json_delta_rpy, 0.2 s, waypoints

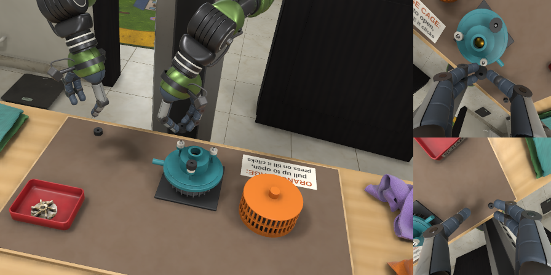R 393 -287 172, -8 -9 -99, -69 -71 12, 41, tips 0 -30 146, 12 29 147, -12 28 147. L 458 -69 171, -5 9 -99, 42 -90 -10, 12, tips 0 15 145, 12 -14 146, -12 -14 146. Base. Camera 1149 -153 740, -74 16 -65, 10 99 12

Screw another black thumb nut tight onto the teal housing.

{"right": {"position": {"x": -1.7, "y": 0.2, "z": -2.0}, "rotation": {"roll": -0.6, "pitch": 0.8, "yaw": 6.0}, "grip": 0.36, "thumb": {"thumb_x": 0.0, "thumb_y": -2.0, "thumb_z": 0.0}, "index": {"index_x": 0.0, "index_y": 2.0, "index_z": 0.0}, "middle": {"middle_x": 0.0, "middle_y": 2.0, "middle_z": 0.0}}, "left": {"position": {"x": 0.1, "y": 0.3, "z": -15.5}, "grip": 0.00, "thumb": {"thumb_x": 0.0, "thumb_y": -7.1, "thumb_z": -3.0}, "index": {"index_x": 0.0, "index_y": 5.1, "index_z": -2.0}, "middle": {"middle_x": 0.0, "middle_y": 6.5, "middle_z": -1.8}}, "base": {"forward": -0.1, "left": 0.1, "turn_left": 0.0}}
